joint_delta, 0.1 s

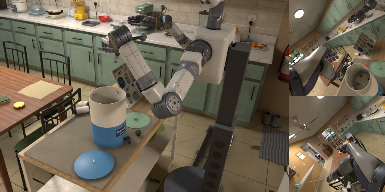R joints 43 39 -24 126 30 -54 109, 587 -114 1395, 47 87 -14, 88 -45 15, 96, tips 15 -12 123, 21 106 124, 4 106 125, -13 107 122, -28 104 102. L joints -3 70 53 108 115 -88 -24, 395 429 1372, 30 -28 -91, -66 63 -41, 50, tips 15 -14 125, 21 -79 125, 4 -79 125, -13 -80 121, -27 -82 110. Torso joints 861. Base. Camera -215 1355 1776, 38 -79 -49, -89 -45 3

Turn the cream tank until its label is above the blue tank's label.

R503497498501497496501500 L500498501497500498497499t500500500i500500500m500500500r500500500l500500500 B500501508
